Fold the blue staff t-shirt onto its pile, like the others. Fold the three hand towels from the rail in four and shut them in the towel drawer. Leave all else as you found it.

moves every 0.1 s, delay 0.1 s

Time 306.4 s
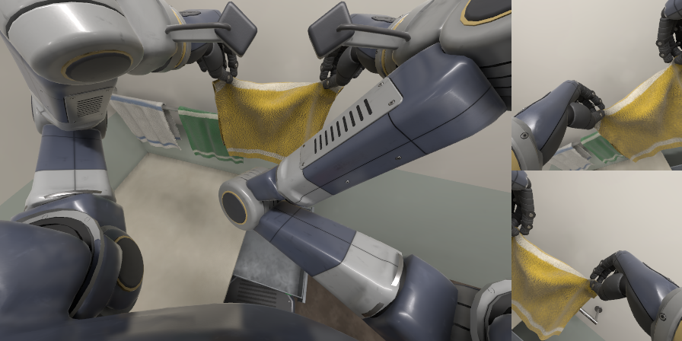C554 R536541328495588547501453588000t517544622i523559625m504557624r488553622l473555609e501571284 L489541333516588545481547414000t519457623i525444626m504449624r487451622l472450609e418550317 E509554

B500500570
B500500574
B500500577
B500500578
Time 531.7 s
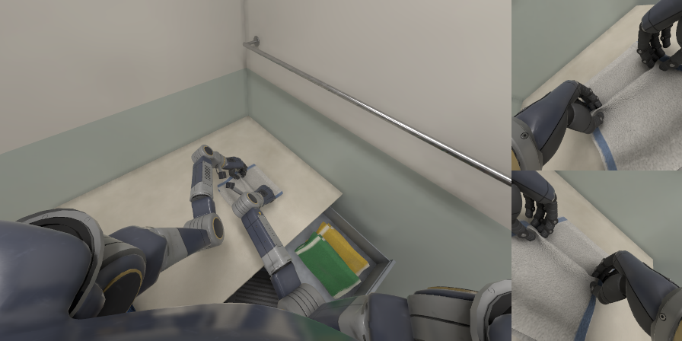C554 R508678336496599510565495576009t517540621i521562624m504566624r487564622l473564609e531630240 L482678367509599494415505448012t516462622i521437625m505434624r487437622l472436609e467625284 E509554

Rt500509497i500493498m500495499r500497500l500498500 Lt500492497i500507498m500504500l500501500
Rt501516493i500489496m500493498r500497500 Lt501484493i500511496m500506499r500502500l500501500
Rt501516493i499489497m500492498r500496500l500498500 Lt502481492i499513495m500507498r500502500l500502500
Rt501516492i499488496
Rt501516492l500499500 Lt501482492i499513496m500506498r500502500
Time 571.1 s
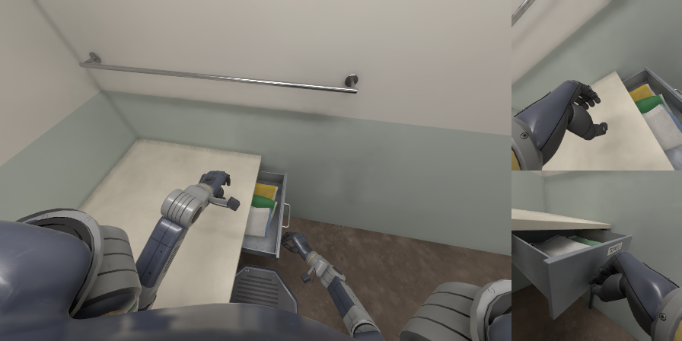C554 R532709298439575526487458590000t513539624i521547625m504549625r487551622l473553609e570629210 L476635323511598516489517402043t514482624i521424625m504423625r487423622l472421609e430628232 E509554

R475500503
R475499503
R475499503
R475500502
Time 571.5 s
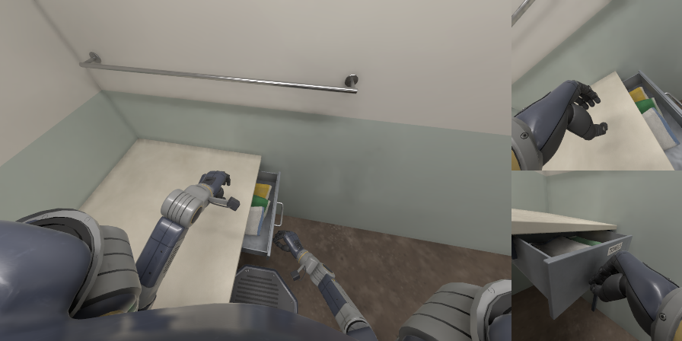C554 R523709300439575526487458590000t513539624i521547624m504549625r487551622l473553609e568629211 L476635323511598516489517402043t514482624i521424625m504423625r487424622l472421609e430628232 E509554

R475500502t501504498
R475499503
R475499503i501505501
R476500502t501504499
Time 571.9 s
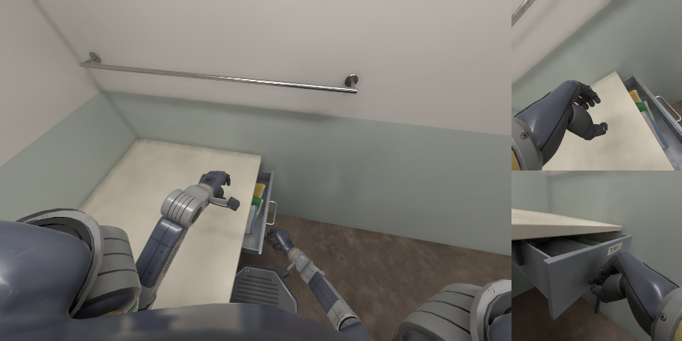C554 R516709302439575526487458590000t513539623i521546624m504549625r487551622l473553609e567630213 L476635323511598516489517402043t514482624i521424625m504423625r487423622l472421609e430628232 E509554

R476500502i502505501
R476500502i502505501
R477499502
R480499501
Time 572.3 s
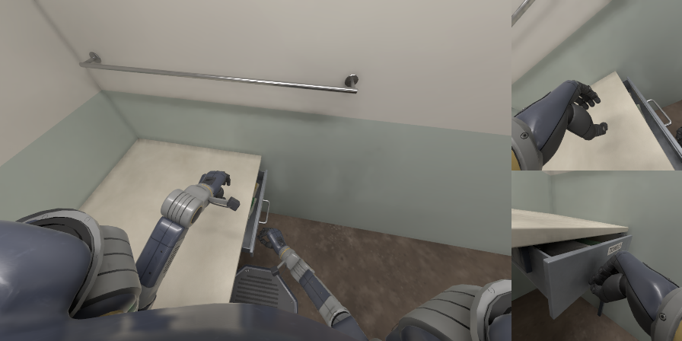C554 R507709303439575526487458590000t513539623i522546624m504549625r487551622l473553609e565631216 L476635323511598516489517402043t514482624i521424625m504423625r487424622l472421609e430628232 E509554

R483499501i501506501
R485499501
R486499500
R487500500
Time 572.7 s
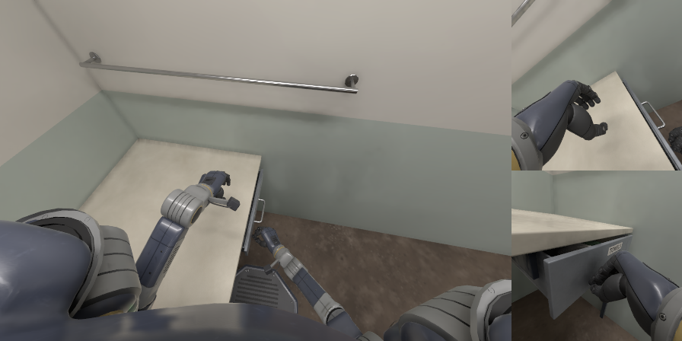C554 R501709304439575526487458590000t513539623i521546624m504549625r487551622l473553609e563632218 L476635323511598516489517402043t514482624i521424625m504423625r487423622l472421609e430628232 E509554

hold
R494499499t501503498
hold
Rt500503499
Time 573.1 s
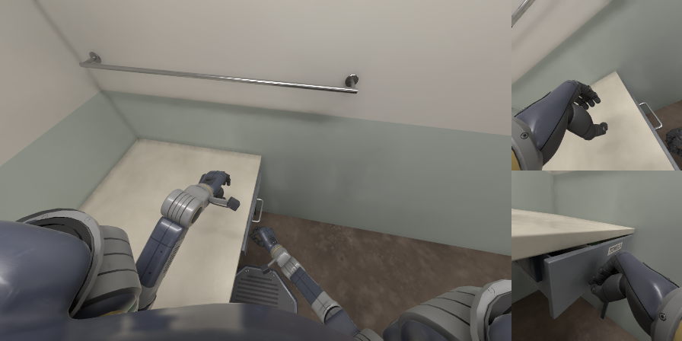C554 R499709304439575526487458590000t512538623i521546624m504549625r487551622l473553609e563632219 L476635323511598516489517402043t514482624i521424625m504423625r487424622l472421609e430628232 E509554

hold
R495499499
R493499499
R491499500
R491499500
R492499499t501504499
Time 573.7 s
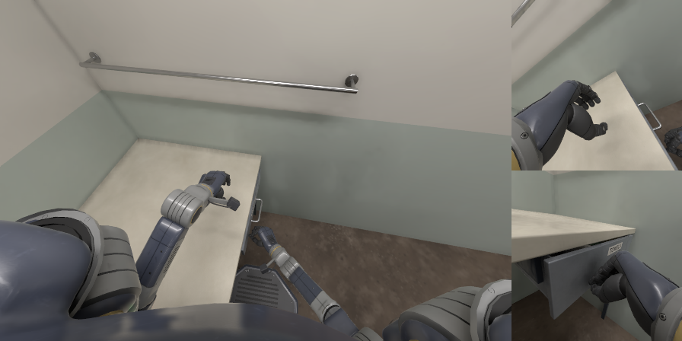C554 R498709305439575526487458590000t512538623i521546624m504549625r487551622l473553609e562633220 L476635323511598516489517402043t514482624i521424625m504423625r487424622l472421609e430628232 E509554

R492500499
R492500499
R493499499
R493499499
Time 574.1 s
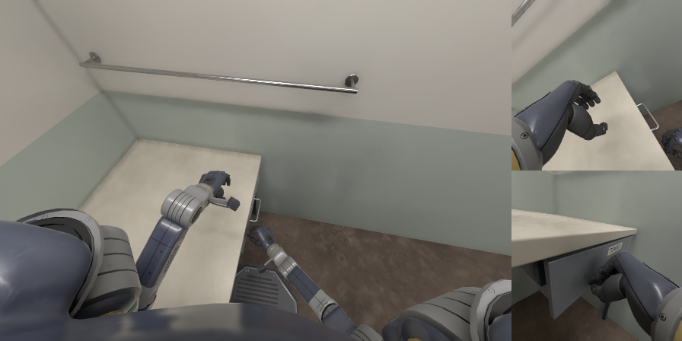C554 R496709305439575526487458590000t512539623i521546624m504549625r487551622l473553609e562633221 L476635323511598516489517402043t514482624i521424625m504423625r487423622l472421609e430628232 E509554

R493499499
R493499499
R493499499t501503499
hold
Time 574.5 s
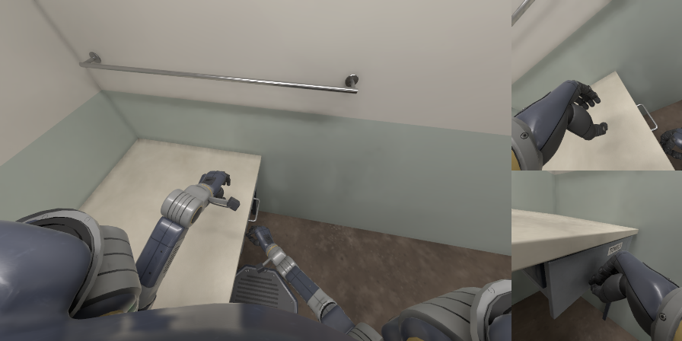C554 R494709305439575526487458590000t512539623i521546624m504549625r487551622l473553609e562633221 L476635323511598516489517402043t514482624i521424625m504423625r487423622l472421609e430628232 E509554

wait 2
R496499499
R495499499
R494499499
R493500499
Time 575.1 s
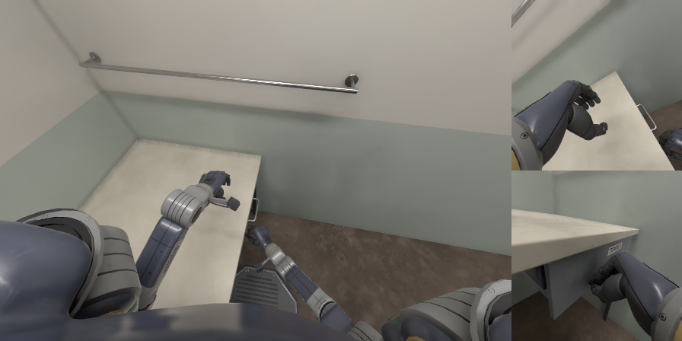C554 R494709306439575526487458590000t512538623i521545624m504549625r487551622l473553609e562633222 L476635323511598516489517402043t514482624i521424625m504423625r487424622l472421609e430628232 E509554

hold
hold
hold
R496500498i502508502 Lt501502500i500498500m500499500r500499500l500499500
R499500497i503510503 Lt501503500i500497500m500498500r500498500l500498500
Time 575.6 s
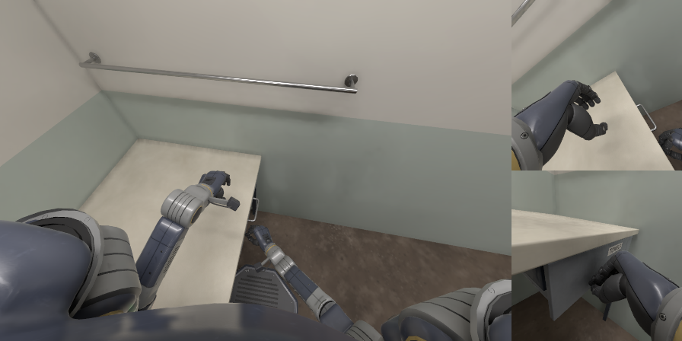C554 R493709306439575526487458590000t512538623i521545624m504549625r487551622l473553609e561633222 L476635323511598516489517402044t515482624i521424625m504423625r487423622l472421609e430628232 E509554

R505499496t501502499m500501499r500501500l500501500 Lt500502500r500498500
R511498496t501497500i502511502m500506500r500505500l500505500 Lt500502500i500498500m500498500r500497500l500498500
R517498495500501499500t500492501i501508500m500509501r500508500l500506500
R521496494500502498500t500493501i500510501m500507501r500506500l500506500 Lt500502500i500498500m500498500r500498500l500498500
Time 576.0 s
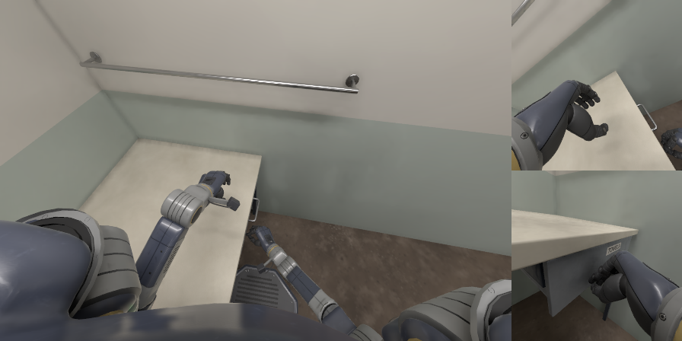C554 R498709305439575526486458590000t513538623i523552626m504553625r487554621l473556609e563632218 L476635323511598516489517402049t515485624i521421625m504421626r487421622l472419609e431628232 E509554

R522491495500503498500t501492501i500513501m500508500r500508500l500507500
R521488496499504497500t501496501i499508500m500504500r500505500 Lt500502500i500498500m501498500r500498500l501498500
R520484497499505496500t501493501i499508499m500508500r500508500l500508500 Lt500502500
R519481497499505495500t501498500i499502499m500504500r500504500l500505500 Lt500503500i500498500m500498500r500498500l500498500
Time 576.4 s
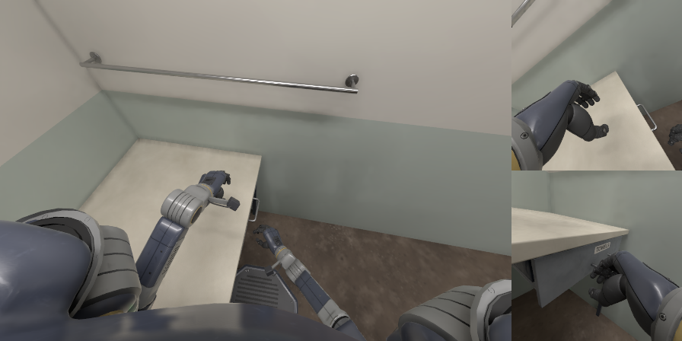C554 R507705303443578528489459591019t513529624i522564626m504562626r487563621l473564609e566629210 L476635323511598516489517402053t515487624i521419625m504419626r487419622l472416609e430628232 E509554

R518480497499504495500t501492500i499508500m501509500r500509500l500509500 Lt500502500
R516480498500504496500t501498500i499503500m501503500r500503500l500504500 Lt500502500i500498500m500498500r500498500l500498500
R515481499499504496500t500493500i500507500m500507500r500507500l500507500
R515482499499503496500t500497500i500502500m500503500r500503500l500503500 Lt500502500i500498500m500498500r500498500l500498500
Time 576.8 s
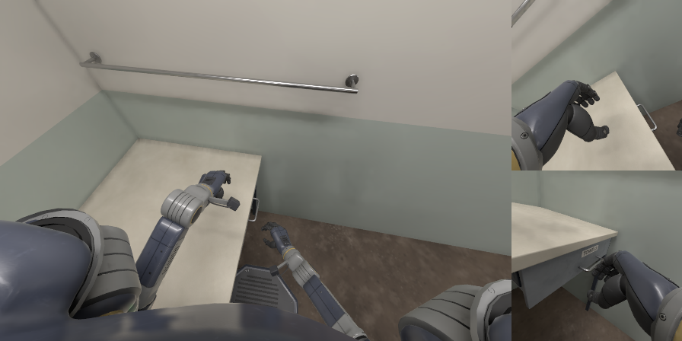C554 R515696302451582531493461592032t514523624i521570626m504569626r487570622l473572609e570625202 L476635323511598516489517402057t515489624i521417625m504417625r487417622l472414609e430628232 E509554

R514481500499502496500t501494500i500505499m500506499r500506500l500506500
R514481501498502496500t501498500i500502499m500503499r500502500l500503500 Lt500502500i500498500m500498500r500498500l500498500
R514481501498503496500t500495500i500505500m500506500r500505500l500505500
R514480501499503496500 Lt500502500i500498500m500498500r500498500l500499500
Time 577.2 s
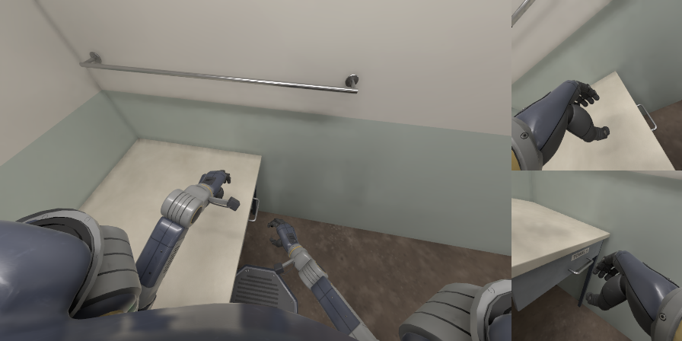C554 R522688303457585530494464593042t515518624i521575625m504575625r487576622l473578609e577622199 L476635323511598516489517402061t515491624i521415625m504415625r487415622l472411609e430628232 E509554

R513480502499503496500t500495500i500505500m500505500r500505500l500505500 Lt500502500
R513480503498502496500m500503500 Lt500502500i500498500m500498500r500498500l500499500
R513479504498502496500t500496500i500504500m500504500r500505500l500504500e522494505 Lt500502500
R513479504499503496500t500497500l500503500e519494505 Lt500502500i500498500m500498500r500498500l500498499
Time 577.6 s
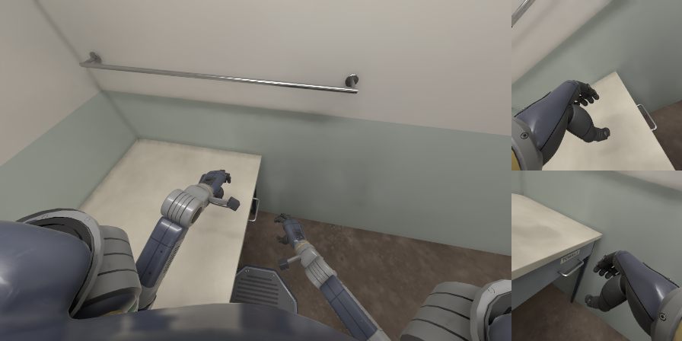C554 R528679304464589529495467594053t515513624i521581625m504581625r487581622l472583609e586619200 L476635323511598516489517402065t515493624i521413625m504413625r487413622l472411609e430628232 E509554

R513479504499503495500t500495500i500504500m500504500r500504500e516495505 Lm500498500
R512478505498502495500l500503500e515496506 Lt500502500i500498500m500498500r500498500l500497499e498500502
R511478506498502496500t500495500i500505500m500504500r500504500l501502500e513496507 Lm500498500
R510478506499503496500m500503500l500503499e511497507 Lt500503500i500498500m500498500r500497500l500495498
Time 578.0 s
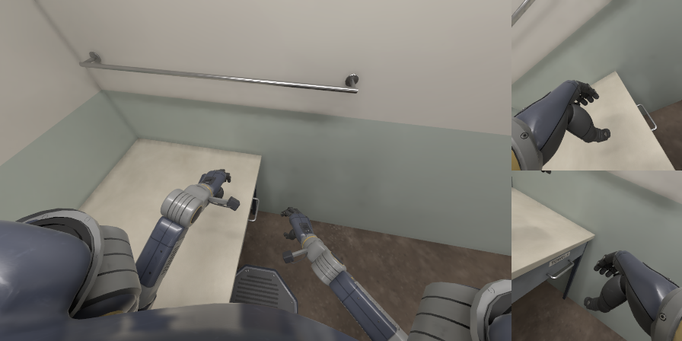C554 R534669306471592528497470595062t515508624i521585625m504585625r487586622l472588609e592616203 L476635323511598516489517402070t515495624i521411625m504411625r487410622l473410609e430628232 E509554

R510477506499503496500t500496500i500504500m500505500r500505500l500504499e509499508 Lt500502500
R510476507499503496500t500497500i499503500e508500509 Lt500502500i500497500m500498500
R509476508498502495500t500496500i499504500m500504500r500504500l500504499e505502510 Ll499497499
R508477508498502496500t500496500i500504500m500503500r500503500l500503499e502504511 Lt500502500m500498500r501498500l499496498
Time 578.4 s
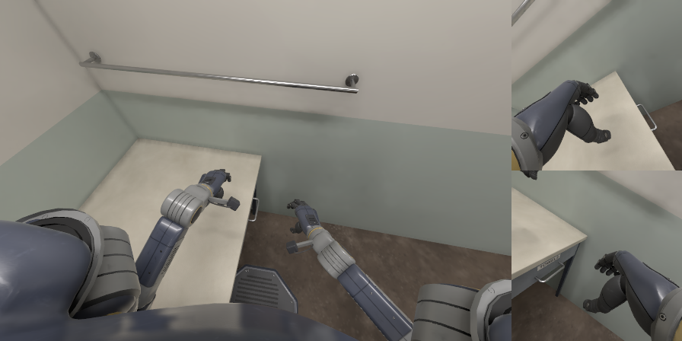C554 R539659309478594527499472596071t515504624i521590626m504590625r487591622l472592608e596616207 L476635323511598516489517402074t515498624i522408625m504409625r487408622l473409609e430628232 E509554

R506480506499502497500i500503500m500503500r500503500
R505484505499502497500t500497500i500502500l500502499 Lt500502500i499498500m500498500r500498500l500497499
R503488504m500502500 Lt500502500
R501493502500501499500m500501500 Li500499500r500499500
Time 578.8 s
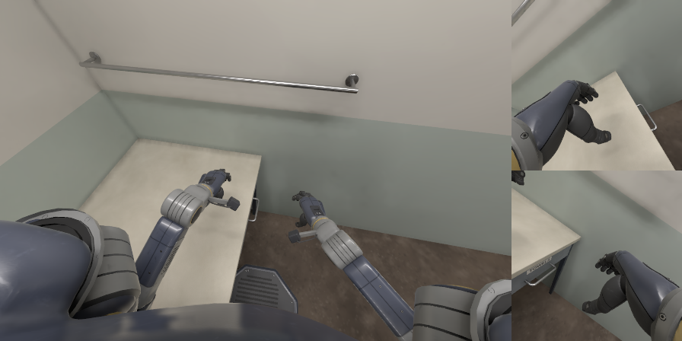C554 R542651312483595525500474597079t514500624i521594626m504594625r487594622l473594607e596618210 L476635323511598516489517402078t515500624i521406625m504407625r488406622l473407608e430628232 E509554

hold
hold
R500499499
hold
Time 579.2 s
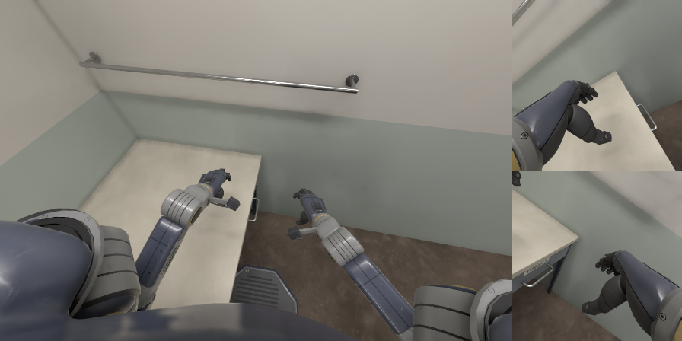C554 R542650313484595526501474597080t514499624i521594626m504594625r487594622l473593608e595619210 L476635323511598516489517402080t515501624i521406625m504406625r488405622l473405607e430628232 E509554

hold
hold
hold
hold
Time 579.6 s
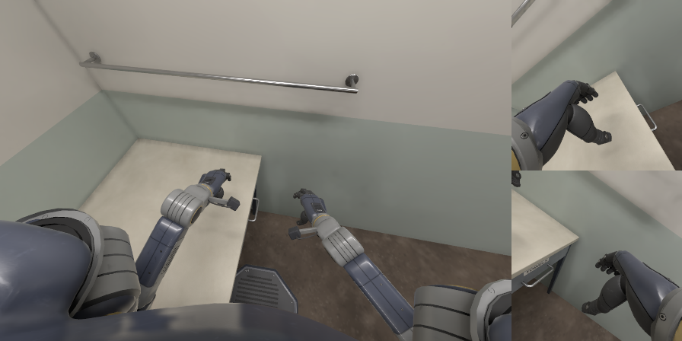C554 R542650313484595526501474597080t514499624i521594626m504594625r487594622l473593608e595619210 L476635323511598516489517402080t515501624i521406625m504406625r488405622l473405607e430628232 E509554

hold
hold
hold
hold
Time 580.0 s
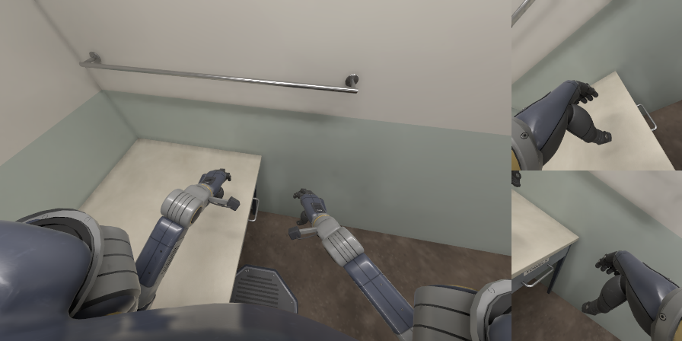C554 R542650313484595526501474597080t514499624i521594626m504594625r487594622l473593608e595619210 L476635323511598516489517402080t515501624i521406625m504406625r488405622l473405607e430628232 E509554

done
